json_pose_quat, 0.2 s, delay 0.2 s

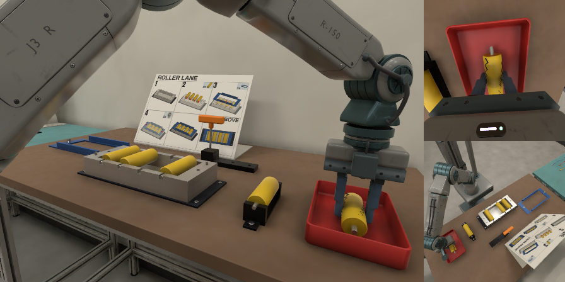R 452 -432 25, 0 0 -100, -7 -100 0, 35. Base. Camera -3 -352 239, 90 38 -24, 39 -92 2
{"arm": {"position": [0.452, -0.432, 0.025], "rotation": [0.001, -0.999, 0.037, 0.001], "gripper": 0.035}, "base": [0.000, 0.000, 0.000]}

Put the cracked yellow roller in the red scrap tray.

{"arm": {"position": [0.452, -0.432, 0.024], "rotation": [0.002, -0.999, 0.037, 0.001], "gripper": 0.054}}
